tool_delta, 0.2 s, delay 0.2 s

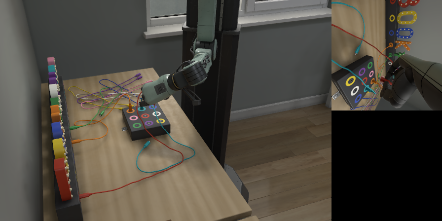R -63 666 1140, -23 59 78, -91 16 -39, 0, tips 24 42 128, 26 67 131, 8 54 75, -13 52 67. Base. Camera 840, 0 53 85, 100 1 0

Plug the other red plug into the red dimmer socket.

R497516568509482528500t501519490i503482489m500500500r500500500 B500500500
